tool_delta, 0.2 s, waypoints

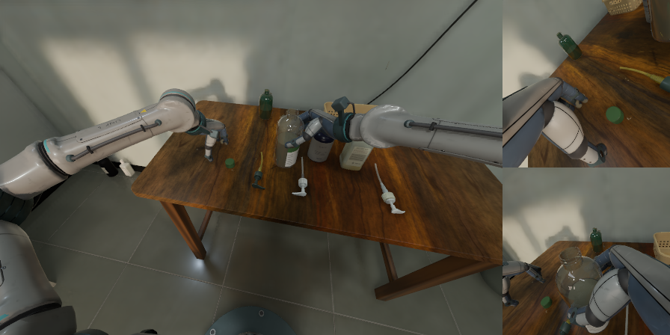R 107 326 427, -76 64 9, 11 -1 99, 64, tips 15 8 123, 21 88 123, 4 85 123, -13 82 120, -28 83 106. L -109 419 469, 0 100 -1, -41 0 -91, 76, tips 15 -2 122, 21 -93 122, 4 -93 123, -13 -94 120, -28 -93 103. Camera 492, 0 73 68, 100 0 0

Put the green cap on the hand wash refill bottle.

R501500499500500500486t505548483i500476500m500483497r501493499l500500500 L512495509500500500477t500488500i500512501m500512500r500512500l501510503
